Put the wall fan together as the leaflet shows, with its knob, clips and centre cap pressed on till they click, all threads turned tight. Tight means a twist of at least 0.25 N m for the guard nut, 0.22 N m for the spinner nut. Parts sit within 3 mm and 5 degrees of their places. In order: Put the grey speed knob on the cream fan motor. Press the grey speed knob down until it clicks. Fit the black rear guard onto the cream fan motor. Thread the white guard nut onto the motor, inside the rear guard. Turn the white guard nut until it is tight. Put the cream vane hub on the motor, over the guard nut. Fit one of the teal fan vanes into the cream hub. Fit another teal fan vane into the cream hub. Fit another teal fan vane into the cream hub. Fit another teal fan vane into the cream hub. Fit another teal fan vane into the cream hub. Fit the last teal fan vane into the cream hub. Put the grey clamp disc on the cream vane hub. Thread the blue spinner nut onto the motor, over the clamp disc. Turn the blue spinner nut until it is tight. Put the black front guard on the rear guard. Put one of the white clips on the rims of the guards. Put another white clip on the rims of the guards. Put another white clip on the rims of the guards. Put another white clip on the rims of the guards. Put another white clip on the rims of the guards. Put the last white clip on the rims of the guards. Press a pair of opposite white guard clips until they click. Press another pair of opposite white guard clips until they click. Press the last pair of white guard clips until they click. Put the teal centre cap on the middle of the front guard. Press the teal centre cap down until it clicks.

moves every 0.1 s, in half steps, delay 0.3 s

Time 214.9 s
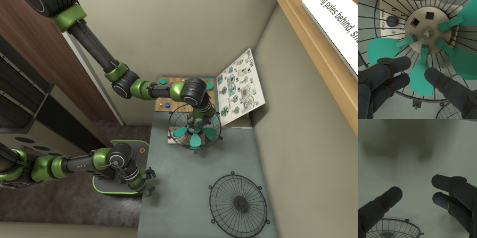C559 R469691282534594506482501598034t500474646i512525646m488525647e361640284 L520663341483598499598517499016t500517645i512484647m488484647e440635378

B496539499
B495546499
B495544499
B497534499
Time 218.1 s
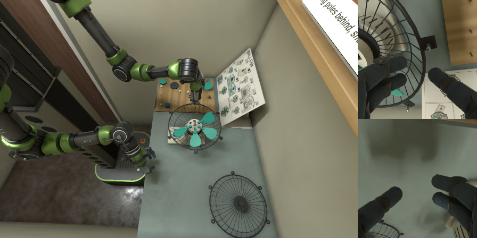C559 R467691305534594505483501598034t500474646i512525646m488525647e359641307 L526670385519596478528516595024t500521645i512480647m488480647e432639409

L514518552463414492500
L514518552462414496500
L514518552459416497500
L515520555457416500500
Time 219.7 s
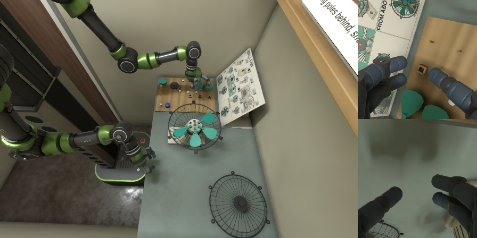C559 R467691305534594505482501598034t500474646i512525646m488525647e359640307 L537683418559579483421553470024t500521645i512480647m488480647e433640426

L517516549462416512500
L516516548463414510500
L516516548466414509500
L516518548466412509500
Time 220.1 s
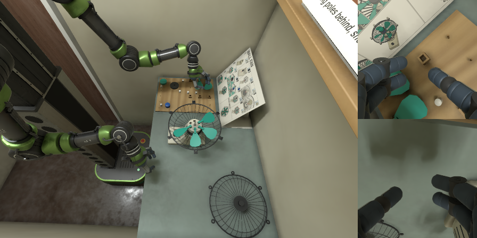C559 R467691305534594505482501598034t500474646i512525646m488525647e359640307 L541686426559581492442535427024t500521645i512480647m488480647e433640429

L516518548469412509500
L517516547471410508500
L517516547474410507500
L518516548477408506500
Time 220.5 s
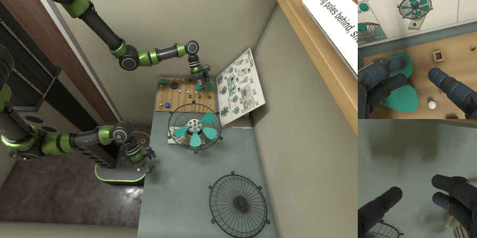C559 R467691305534594505483501598034t500474646i512525646m488525647e359640307 L544689434554584504482517403024t500521645i512480647m488480647e432640430

L518516548479408505500
L518516548482408504500
L518516548486408506500
L521516547487408507500
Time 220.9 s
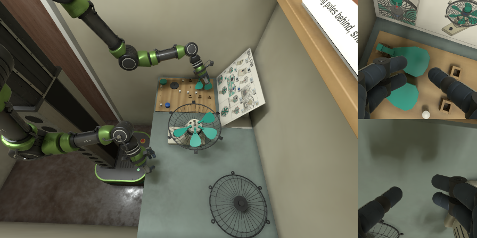C559 R467691305534594505483501598034t500474646i512525646m488525647e359641307 L547692442545588518532503405024t500521645i512480647m488480647e432640430

L521514547490406506500
L522514545492408507500
L522512545495410509500
L518510539497422510500
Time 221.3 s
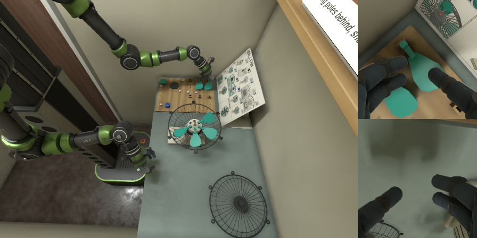C559 R467691305534594505483501598034t500474646i512525646m488525647e359640307 L549695451528591530574499433024t500521645i512480647m488480647e436638430

L516508531499438511500
L508504520500460509500
hold
hold
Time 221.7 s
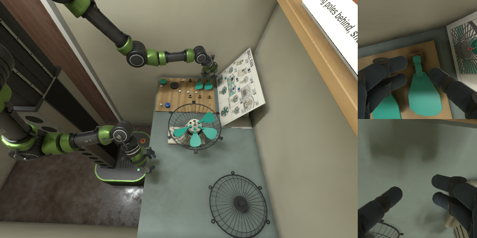C559 R467691305534594505483501598034t500474646i512525646m488525647e359640307 L552697457507593535596503472024t500521645i512480647m488480647e446633430

hold
hold
hold
hold
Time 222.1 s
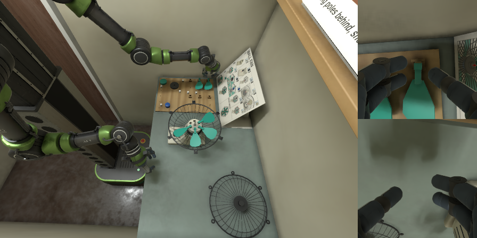C559 R467691305534594505483501598034t500474646i512525646m488525647e359640307 L553698459502593536598505481024t500521645i512480647m488480647e450630430

L496512494503506499500
L495526488507512499500
L493542487507512499500
L495548493
L497546496
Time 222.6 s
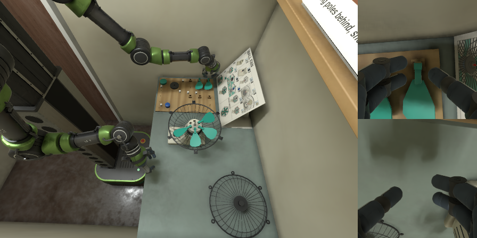C559 R467691305534594505483501598034t500474646i512525646m488525647e359640307 L553699458503593537598506479024t500521645i512480647m488480647e449631430

L498536499
L498522499
hold
L497502501
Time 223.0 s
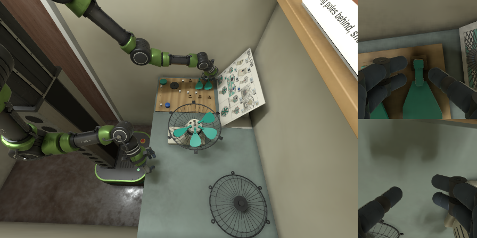C559 R467691305534594505483501598034t500474646i512525646m488525647e359640307 L552707457504592539597506476024t500521645i512480647m488480647e450630429

hold
hold
Lt500496500i500505500m500506500
hold
Lt500496500i500505500m500506499
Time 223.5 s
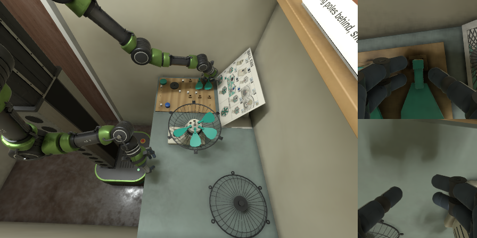C559 R467691305534594505483501598034t500474646i512525646m488525647e359640307 L552708457504592539597506476024t500521645i512480647m488480647e451630430

Lt500496500i500505500m500506499
Lt500496500i500505500m500506500
Lt500496500i500505500
Lt500501500i500506500m500499500
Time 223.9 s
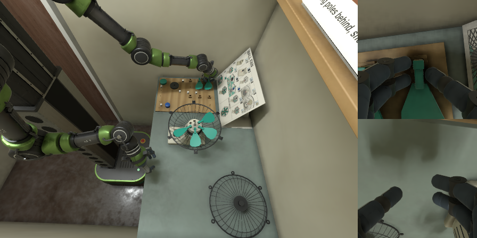C559 R467691305534594505483501598034t500474646i512525646m488525647e359640307 L552708457504592539597506476013t500517645i512486647m488487646e451630430

Lt500497498i500503498m500503498
Lt500492497i500505497m500506497
Lt500488495i500507496m500508496
L497484496500504500500t500489496m500507497
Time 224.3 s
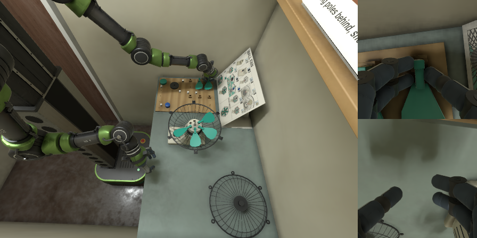C559 R467691305534594505483501598034t500474646i512525646m488525647e359640307 L552708457504592539597506476010t500516645i512489647m488489647e451630430

L494460490500506500500
L487442473500516500500m500507497
L475438451500528500500
L467444433500540500500
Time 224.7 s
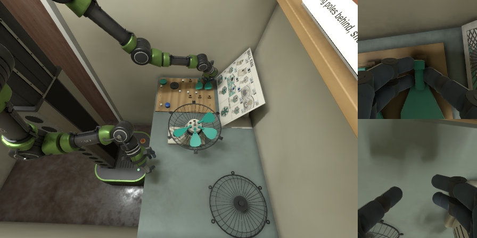C559 R467691306534594505482501598034t500474646i512525646m488525647e359640307 L552706457505592539596506474007t500514645i512489646m488490646e450631429

L462452424498546499500
L461456422497550501500
L463460423499550502500
L463460423499550502500
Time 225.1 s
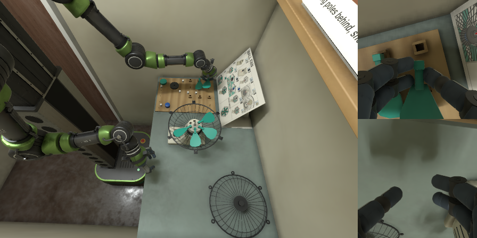C559 R467691305534594505483501598034t500474646i512525646m488525647e359640307 L548697448512592537590506457007t500514645i512489646m488490646e440637427

L464462421499550502500
L462460420497548501500
L462460420497548501500
L462460420497550501500
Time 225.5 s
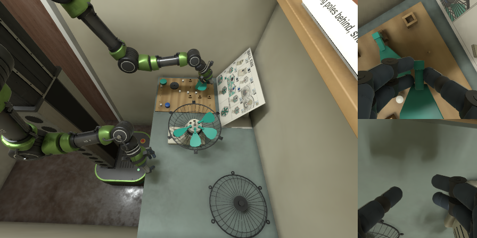C559 R467691305534594505483501598034t500474646i512525646m488525647e359640307 L543691435521592532575506434007t500514645i512489646m488490646e431640425

L462458420499550502500
L462458420499550502500
L463454418499548502500
L463454418499548502500
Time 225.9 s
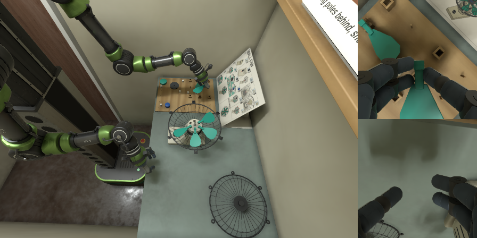C559 R467691305534594505483501598034t500474646i512525646m488525647e359641307 L537685422529593525554506416007t500514645i512489646m488490646e426643423

L462452416499548502500
L462452416499550502500
L462452413497550501500
L462456413497550501500
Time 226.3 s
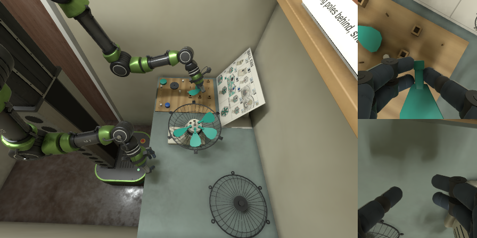C559 R467691305534594505483501598034t500474646i512525646m488525647e359641307 L531678409534593516530506405007t500514645i512489646m488490646e423643421

L462462411499550502500
L463468409499550502500
L464474408499550502500
L462480407499548502500
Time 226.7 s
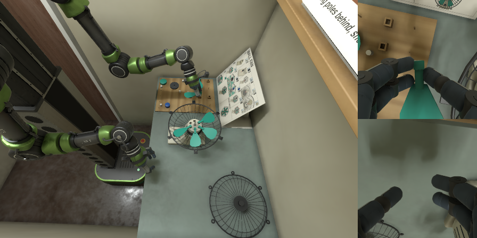C559 R467691305534594505483501598034t500474646i512525646m488525647e359641307 L526671395537593506502505400007t500514645i512489646m488490646e423643419

L463486407499548502500
L463492407499548502500
L463498405499550502500
L463502405499550502500
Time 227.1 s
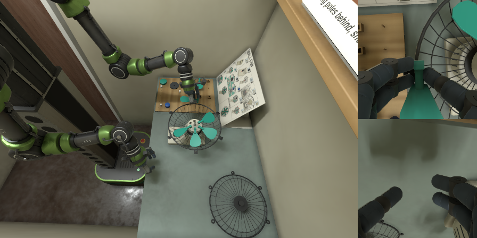C559 R467691305534594505483501598034t500474646i512525646m488525647e359641307 L520667379536593496475506403007t500514645i512489646m488490646e425643417

L463504405499550502500
L468512418499542502500
L476522441500530500500
L484526465500518500500
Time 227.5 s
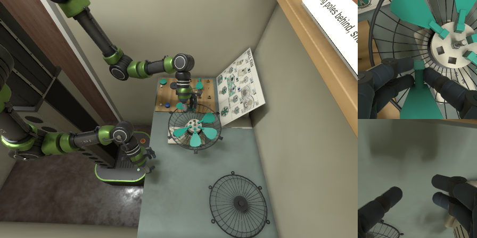C559 R467691305534594505483501598034t500474646i512525646m488525647e359641307 L514668364533593487450505414007t500514645i512489646m488490646e427641413

hold
L496508495
hold
hold
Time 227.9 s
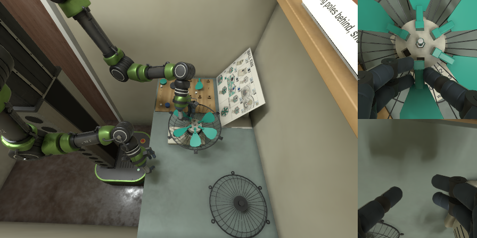C559 R467691305534594505483501598034t500474646i512525646m488525647e359641307 L512671356531593482439506421007t500514645i512489646m488490646e428641410

hold
L499500502
L501504503494500499500
L502506505488500496500
L502508505
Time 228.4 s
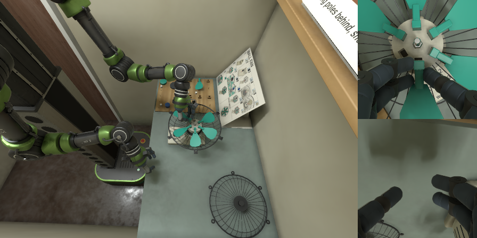C559 R467691305534594505483501598034t500474646i512525646m488525647e359641307 L512671356531593482438505421007t500514645i512489646m488490646e428641410

L498508504492500498500
L499508502
hold
L499504502
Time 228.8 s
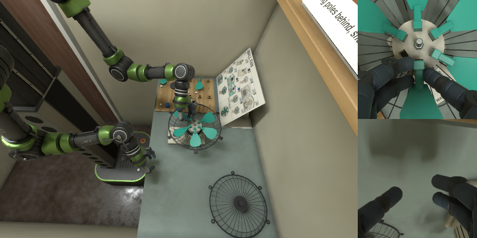C559 R467691305534594505483501598034t500474646i512525646m488525647e359641307 L512673356532592477438502421007t500514645i512489646m488490646e426642412

L497502501
L497504501
L497504501t500491497i500508497m500507498
L497508501
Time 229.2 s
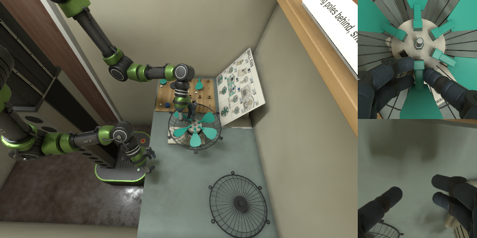C559 R467691305534594505483501598034t500474646i512525646m488525647e359641307 L512674356532592477438501421007t500514645i512489646m488490646e426642412

L499498502
L499498502
hold
hold
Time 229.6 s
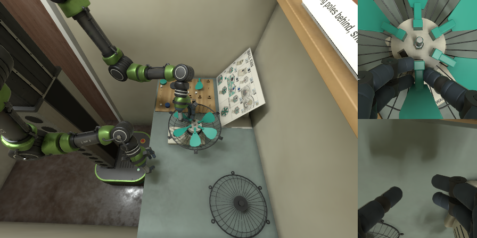C559 R467691305534594505483501598034t500474646i512525646m488525647e359641307 L512674356532592477438501421007t500514645i512489646m488490646e426642412

hold
hold
L499492502
L499486502
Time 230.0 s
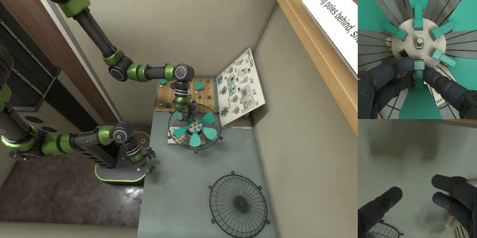C559 R467691305534594505483501598034t500474646i512525646m488525647e359641308 L512674356532592477438501421007t500514645i512489646m488490647e426642412

hold
hold
hold
hold
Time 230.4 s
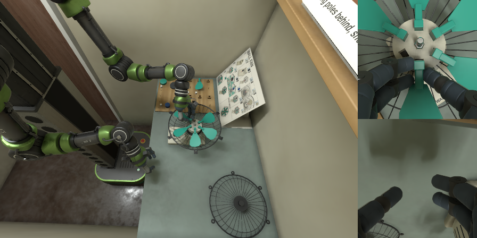C559 R467691305534594505483501598034t500474646i512525646m488525647e359641307 L512673356532592477438501421007t500513645i512489646m488490647e426642412

hold
L498500499
L499504497
L499506497499500502500
L498506499
L497504501
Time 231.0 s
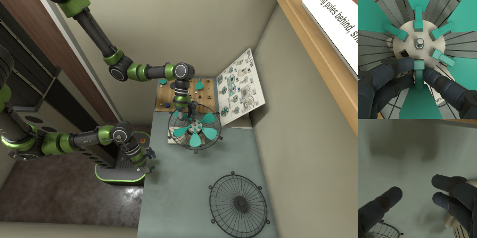C559 R467691305534594505483501598034t500474646i512525646m488525647e359641307 L512673356532592477438501421007t500513645i512489646m488490647e426642412

L497504501
L497504501
L497504501
L497506501
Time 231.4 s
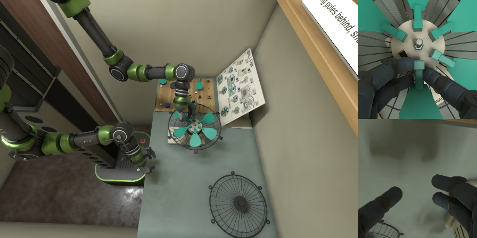C559 R467691305534594505483501598034t500474646i512525646m488525647e359641307 L512674356531592476438501421007t500513645i512489646m488490647e427642412

L497508501
L497508501
L498510499500496500500
L498510499
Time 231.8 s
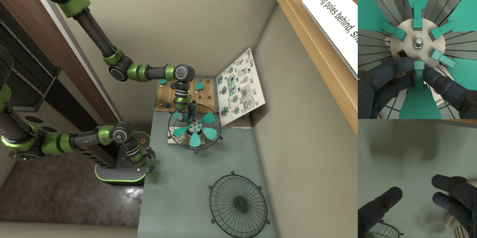C559 R467691305534594505483501598034t500474646i512525646m488525647e359641307 L512675356531592476438501421007t500513645i512489646m488490647e426642412

L496508498500494500500
hold
hold
hold
